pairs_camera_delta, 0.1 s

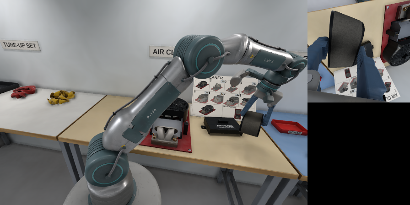R 423 52 659, -22 76 61, -75 -53 39, 72. Base. Camera 536, 2 -89 -45

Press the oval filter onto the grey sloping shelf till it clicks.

position x=-49 y=-6 z=+8 rotation rx=-1.1 ry=-15.5 rz=-9.5 grip=-10 | base forward=+0 left=+0 turn_left=+0.0
